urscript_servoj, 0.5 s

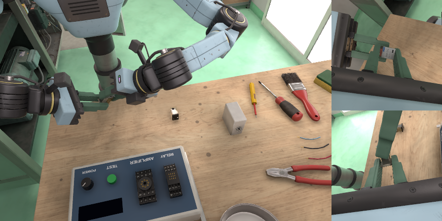R joints 77 32 -84 93 -54 61 -54, 407 14 1051, -32 74 -60, 95 28 -15, 20. L joints 63 36 -62 95 -61 76 -121, 403 40 1067, -35 -75 -55, -31 65 -69, 26. Torso joints 346. Camera 835 123 1487, -63 10 -77, 20 98 -4
servoj([1.3412, 0.5589, -1.4607, 1.6306, -0.9456, 1.0586, -0.9495]) # right
rq_move(208) # right
servoj([1.0928, 0.6288, -1.0785, 1.6559, -1.0606, 1.3302, -2.1080]) # left
rq_move(194) # left
set_torso([0.346])

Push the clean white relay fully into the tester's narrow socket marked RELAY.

rq_move(162) # right
rq_move(255) # left
